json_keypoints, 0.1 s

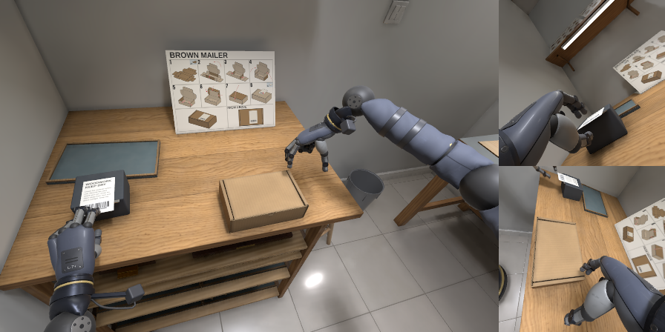R 652 -149 959, -23 -9 -97, 56 80 -21, 87, tips 15 -4 125, 23 97 126, 6 98 125, -9 40 66, -22 39 59. L 604 415 916, 85 4 -53, -53 -2 -85, 34, tips 15 -22 124, 24 -71 125, 6 -71 125, -10 -40 66, -21 -39 60. Base. Camera 229 212 1437, 66 -28 -70, -29 -95 11
{"right": {"points": [679.9, -137.3, 1074.9, 622.6, -191.5, 969.8, 682.4, -105.9, 947.4], "thumb": [15.5, -4.3, 124.7], "index": [23.4, 96.8, 125.9], "middle": [5.9, 98.1, 124.9], "ring": [-9.5, 39.8, 66.3], "little": [-21.6, 38.8, 59.5]}, "left": {"points": [502.2, 410.7, 979.1, 589.7, 414.3, 892.8, 618.3, 415.6, 938.9], "thumb": [15.2, -21.9, 124.0], "index": [23.8, -71.2, 125.3], "middle": [6.4, -71.2, 125.0], "ring": [-9.8, -40.2, 66.0], "little": [-21.4, -39.2, 59.9]}, "base": [0.0, 0.0, 0.000]}

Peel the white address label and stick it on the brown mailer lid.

{"right": {"points": [681.2, -137.8, 1074.5, 629.1, -184.3, 967.5, 678.2, -114.0, 949.0], "thumb": [15.4, 6.6, 124.6], "index": [23.5, 86.2, 125.7], "middle": [5.9, 85.2, 125.9], "ring": [-9.5, 39.8, 66.4], "little": [-21.5, 38.8, 59.4]}, "left": {"points": [525.5, 411.2, 975.1, 612.9, 414.9, 888.6, 641.7, 416.3, 934.9], "thumb": [15.3, -21.7, 124.1], "index": [23.8, -71.3, 125.3], "middle": [6.4, -71.4, 125.1], "ring": [-9.9, -40.5, 65.3], "little": [-21.2, -38.8, 59.8]}, "base": [0.2, 0.0, 0.000]}
